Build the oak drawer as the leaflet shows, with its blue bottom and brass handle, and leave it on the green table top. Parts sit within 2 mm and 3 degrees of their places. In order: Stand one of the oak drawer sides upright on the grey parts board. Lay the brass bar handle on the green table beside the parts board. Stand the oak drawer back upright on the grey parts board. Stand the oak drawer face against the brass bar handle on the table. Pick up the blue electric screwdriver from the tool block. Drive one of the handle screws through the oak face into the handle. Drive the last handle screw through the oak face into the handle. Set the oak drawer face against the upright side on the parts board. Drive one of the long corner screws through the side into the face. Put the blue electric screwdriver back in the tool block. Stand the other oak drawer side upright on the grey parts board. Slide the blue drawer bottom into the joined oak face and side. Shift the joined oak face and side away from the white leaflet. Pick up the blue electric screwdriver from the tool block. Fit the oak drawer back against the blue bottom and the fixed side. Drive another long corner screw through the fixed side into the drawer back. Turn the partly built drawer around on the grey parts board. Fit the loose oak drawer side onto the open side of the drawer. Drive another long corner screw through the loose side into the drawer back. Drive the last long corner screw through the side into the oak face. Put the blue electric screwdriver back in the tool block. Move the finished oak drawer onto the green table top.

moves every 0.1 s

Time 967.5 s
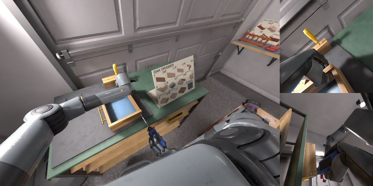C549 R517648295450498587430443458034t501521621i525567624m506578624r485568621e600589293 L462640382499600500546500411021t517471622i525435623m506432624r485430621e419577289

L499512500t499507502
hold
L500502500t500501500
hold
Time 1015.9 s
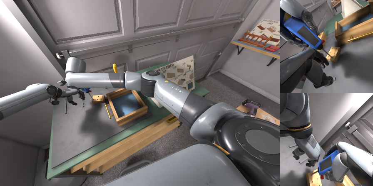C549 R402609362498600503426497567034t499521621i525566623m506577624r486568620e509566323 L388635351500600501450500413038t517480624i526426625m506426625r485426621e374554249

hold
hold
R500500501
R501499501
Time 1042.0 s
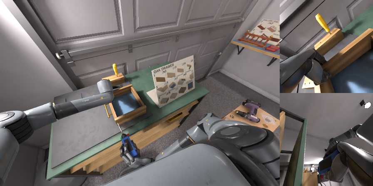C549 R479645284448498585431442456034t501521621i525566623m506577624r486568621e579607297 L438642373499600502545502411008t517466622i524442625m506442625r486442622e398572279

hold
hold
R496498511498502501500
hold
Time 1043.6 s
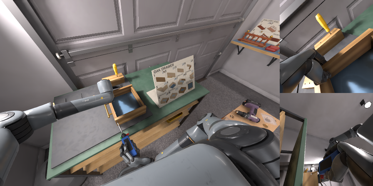C549 R479645285448498585431442457034t500521621i525566623m506577624r486568621e579607297 L438642373499600502545502411008t517466622i524442625m506442626r486442622e398572279

R496499512
hold
hold
hold
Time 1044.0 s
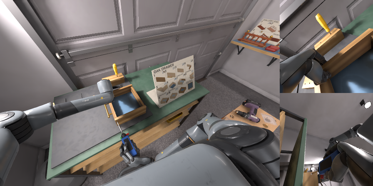C549 R479645285448498585431442456034t500521621i525566623m506577624r486568621e579606297 L438642373499600502545502411008t517466622i524442625m506442626r486442622e398572279

hold
hold
hold
hold
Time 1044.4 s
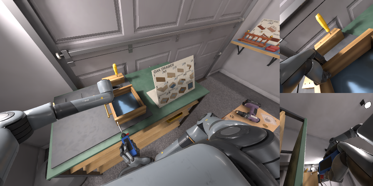C549 R478645285448498585431442456034t500521621i525566623m506577624r486568621e579606297 L438642373499600502545502411008t517466622i524442625m506442626r486442622e398572279

hold
hold
R496499511
hold
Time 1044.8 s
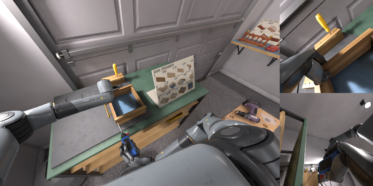C549 R478646285448498585431442456034t500521621i525566623m506577624r486568621e579606297 L438642373499600502545502411008t517466622i524442625m506442626r486442622e398572279

hold
R496498512
hold
R496499511
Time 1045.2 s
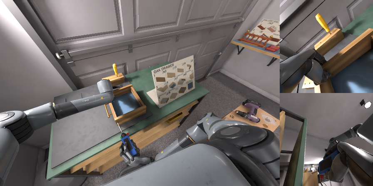C549 R478645285447498585431442456034t500521621i525566623m506577624r486568621e579606297 L438642373499600502545502411008t517466622i524442625m506442626r486442622e398572279

hold
R496499511498502502500
hold
hold
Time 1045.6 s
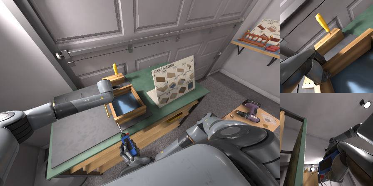C549 R478645285447498585432442456034t500521621i525566623m506577624r486568621e579606297 L438642373499600502545502411008t517466622i524442625m506442626r486442622e398572279

R496499510
R498499507
R500499505
R500499504
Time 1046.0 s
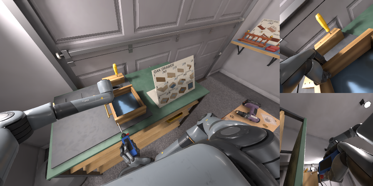C549 R479645285448498585431441457034t501521621i525566623m506577624r486568621e579607297 L438642373499600502545502411008t517466622i524442625m506442626r486442622e398572279

R500499503
R500499503
R500499503
R500499502
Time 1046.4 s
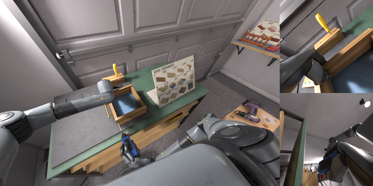C549 R479645284448498586431441457035t502521621i525566624m506577624r486567621e579607296 L438642373499600501545502411008t517466622i524442625m506442625r486442622e398572279

hold
Rr500497499
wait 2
R501499501t518547481r500495499
R502499498
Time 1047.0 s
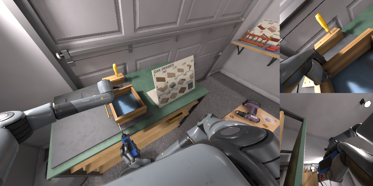C549 R480645284448498586431441458035t502521621i525566624m506577624r486568620e580607296 L439642372499600501545502411008t517467622i524442625m506442625r487443622e398572279

R503498494499499500500
R503495492500498499500t517547481m500486496r500498500 Lt505466484i498522490m500513494r501507497
R498488495500494497500r501500500 Lt501487496i499507497m500504498r500502499
R490479502500490495500 Lt500499500i500499500m500499500r500499500
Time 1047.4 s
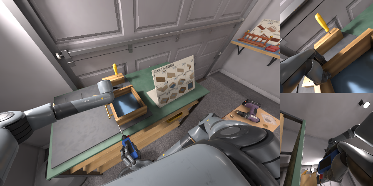C549 R480643282445500584432442455035t504521622i525568624m506577624r486567621e581605298 L439642372499600501545501411009t516468623i524443625m506443625r487443622e398572279

R482471517500487493500t514546481i498475490r500501500 Lt500500499i500498500m500498500r500498500
R478465531500487491500r500499500 Lt500501499i500498500m500498500r500497500
R481461543498491490500 L501499500t500501499i500498500m500498500r500497500
R487461549496496490500t514546481m500485496r500497499 L501497500t500504500i501494500m500494500r499493500
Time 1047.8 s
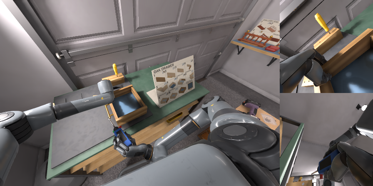C549 R471629293432509573433450445035t503521621i525568624m506577624r486568621e584588311 L439643372500600500545501411014t516470622i525439625m506440625r486440622e398572279

R496464553495502491500t513546481r500499499 L500491499t501510500i501489499m500489499r499490499
R503468556494508492500e517456507 L499485499t501511501i501488499m500488499r499490499
R509473556493513495500r501496499e516465501 L499479500500502500500t500506501i501492500r499492499
R513476556493516497500t514545482r501494499e514473496 L500476501500505500500i500497500
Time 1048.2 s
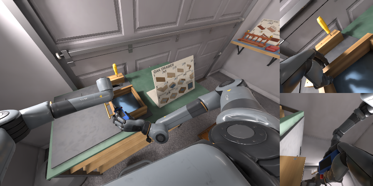C549 R471618314439522576425454453034t502522621i525567624m506578624r486568621e591569315 L439638372500600500545500410034t517479623i526428624m506429624r485430621e396569278

R517479555493519499500 L499480501500510500500m500499500r500498500
R519481555492522500500i498476491r501496499 L499485502500515500500
R519484553491524502500r500498499 L498491503500519500500
R519485551491525503500 L498494503500522500500
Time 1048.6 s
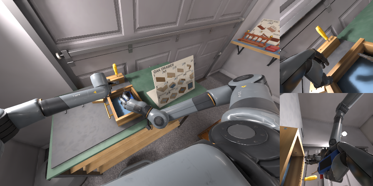C549 R478609337463534586414451482034t502521621i525567624m506577624r486568621e596563313 L439631373500600501528501404036t517480623i526427625m506427624r485427621e393565276

R520487550491525504500t514545482r501496499e498497502 L498497503500523500500
R520487549491526505500r501494499e495497506 L498497504500523500500e494488496
R518487547490526506500e491500508 L497497504500523500500e496485499
R517488546489526507500r501496499e489503509 L498496504500524500500e498487500
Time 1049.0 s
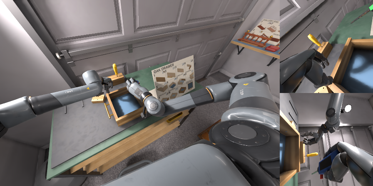C549 R488604361496548588420446526034t502521621i525567624m506577624r486568621e594561314 L438629374500600501490500400036t517480623i526427625m506427624r485427621e390560275

R516488545489527508500t513545482r500499500e486504511 L498497503500524500500e499489501
R515487544489527509500e483503513 L498497503500524500500
R512487542488527510500r501497499 L498497503500523500500
R511486541487527511500 L498497503500523500500
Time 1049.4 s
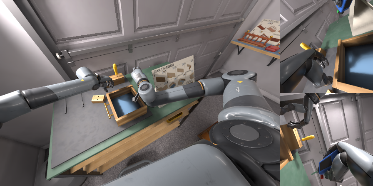C549 R495599380520564574445445562034t500522621i525567624m506578624r485569621e588562320 L437628376500600501456501410036t517480623i526427625m506427624r485427621e391556276

R508486539487526512500 L498496503500523500500
R506485538486526514500r501495499 L499496503500523500500
R502484536485525515500e470499516 L500498502500519500500
R499483533484525516500e467497516 L499498501500514500500
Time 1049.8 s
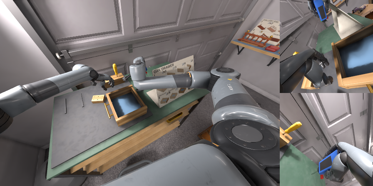C549 R498594395528583548483455588034t500522621i525567624m506578624r486568621e577563326 L437627378501600501430501428036t517480623i526427625m506427624r485427621e394558279

R495482530483524517500e465496515 L499499500500508500500
R492482527482522519500 L500499500500504500500
R489482522482520519500
R487484517484517517500
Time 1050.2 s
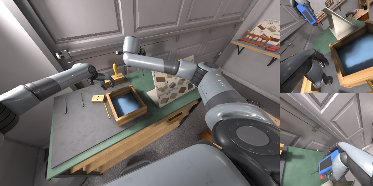C549 R494588406513598516522481596034t500522621i525567624m506578624r486568621e562561331 L437626378501600501425501434036t517480623i526427625m506427624r485427621e395559280

R489488511489512512500
R492491507493507508500
R497495503497503504500
L500499499
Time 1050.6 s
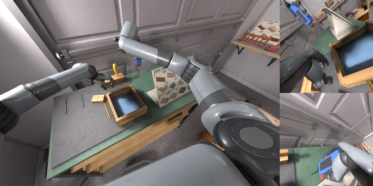C549 R490584409501600502535498594034t500522621i525567624m506578624r486568621e554560333 L437627378501600501425501434036t517480623i526427625m506427624r485427621e396559280

R501499499
hold
B500500501
B501500510
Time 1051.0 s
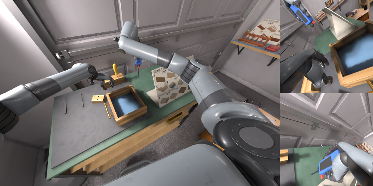C549 R490584409501600503535497594034t500522621i525567624m506578624r486568621e554560333 L437626378501600501425501434036t517480623i526427625m506427624r485427621e395559280

B502500526
R498498499 L498500499 B503500545
R495498499 B503500559
B504500567
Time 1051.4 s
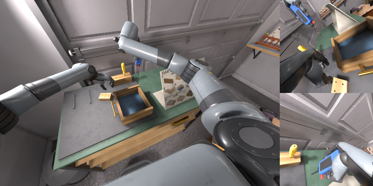C549 R490585409500600503535497594034t500522621i525567624m506578624r486568621e553560333 L436627378500600501425501434036t517480623i526427625m506427624r485427621e394559279

R497498498 L497499498 B504500568
B504500563
B503500552
L504499499 B503500537
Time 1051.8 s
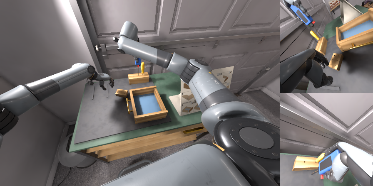C549 R490584409501600503535497594034t500522621i525567624m506578624r486568621e554560333 L436626378501600501425501434036t517480623i526427625m506427624r485427621e395559280

B502500519
R503499500 L503500500
R504499500 L503499501
hold
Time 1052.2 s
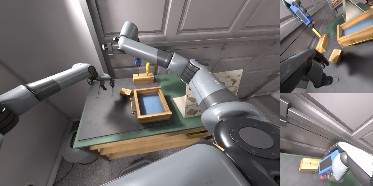C549 R490585409501600503535497593034t500522621i525567624m506578624r486568621e554560333 L437627378501600501425501434036t517480623i526427625m506427624r485427621e395559280

R501498499
hold
hold
hold
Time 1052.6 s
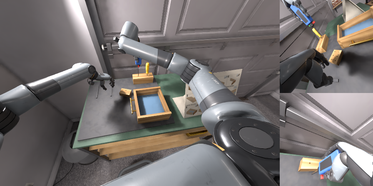C549 R490584409501600503535497594034t500522621i525567624m506578624r486568621e554560333 L437626378501600501425501434036t517480623i526427625m506427624r485427621e396559280

hold
hold
hold
hold
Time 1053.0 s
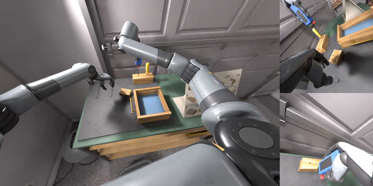C549 R490584409501600503535497594034t500522621i525567624m506578624r486568621e554560333 L437626378501600501425501434036t517480623i526427625m506427624r485427621e395559280

hold
hold
hold
R500501504
R499503510
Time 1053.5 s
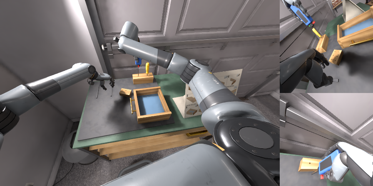C549 R490585409501600503535497594034t500522621i525567624m506578624r486568621e553560333 L437626378501600501425501434036t517480623i526427625m506427624r485427621e395559280

R499507518
R498510525
R498514529500500499500
R497515529
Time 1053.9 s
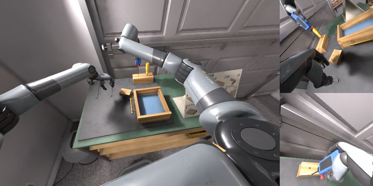C549 R489589418501600502535498594034t500522621i525567624m506578624r486568621e546559334 L437626378501600501425501434036t517480623i526427625m506427624r485427621e395559280

R498513524
R498511517500500500500
R499507510
R499504505
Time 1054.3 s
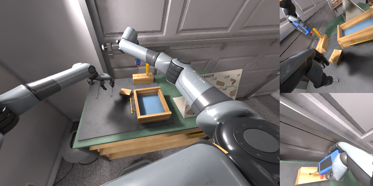C549 R489596428501600501535499593034t500522621i525567624m506578624r486568621e536559333 L437626378501600501425501434036t517480623i526427625m506427624r485427621e395559280

R500501501
hold
hold
hold
